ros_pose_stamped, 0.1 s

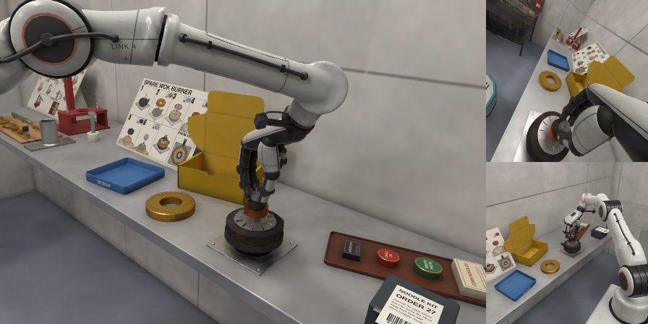R 621 -381 942, 0 -1 -100, 45 90 -1, 20, tips 21 46 176, 34 87 178, 8 87 177, -14 61 79, -32 60 72. Camera -5 -717 1285, 80 49 -36, 54 -84 7
pose: {position: {x: 0.6208, y: -0.3813, z: 0.9418}, orientation: {x: -0.229, y: -0.974, z: 0.004, w: 0.000}}
gripper: {position: 0.0197}
thumb: {thumb_x: 0.0209, thumb_y: 0.0458, thumb_z: 0.1760}
index: {index_x: 0.0342, index_y: 0.0866, index_z: 0.1775}
middle: {middle_x: 0.0076, middle_y: 0.0870, middle_z: 0.1773}
ring: {ring_x: -0.0140, ring_y: 0.0609, ring_z: 0.0790}
little: {little_x: -0.0316, little_y: 0.0597, little_z: 0.0717}

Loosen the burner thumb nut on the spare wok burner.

pose: {position: {x: 0.6201, y: -0.3813, z: 0.9426}, orientation: {x: -0.362, y: -0.932, z: 0.005, w: -0.003}}
gripper: {position: 0.0210}
thumb: {thumb_x: 0.0219, thumb_y: 0.0458, thumb_z: 0.1760}
index: {index_x: 0.0332, index_y: 0.0886, index_z: 0.1775}
middle: {middle_x: 0.0066, middle_y: 0.0890, middle_z: 0.1773}
ring: {ring_x: -0.0142, ring_y: 0.0612, ring_z: 0.0788}
little: {little_x: -0.0308, little_y: 0.0602, little_z: 0.0713}
